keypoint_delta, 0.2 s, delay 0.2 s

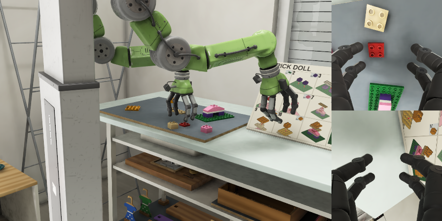R 396 293 1116, 38 92 14, 81 -40 43, 44, tips 18 -30 147, 18 30 146, -18 30 146, -18 -30 146. L 68 365 1346, 1 100 0, -64 0 77, 76, tips 19 46 146, 18 -46 146, -18 -46 147, -18 46 147. Base. Camera 416, 0 25 97, 100 -2 0

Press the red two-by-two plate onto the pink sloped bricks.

R500500500497502498504499502t500500500i500500500m500500500r500500500 L503521499500500496495500503t500500500i500500500m500501500r500500500 B500500500
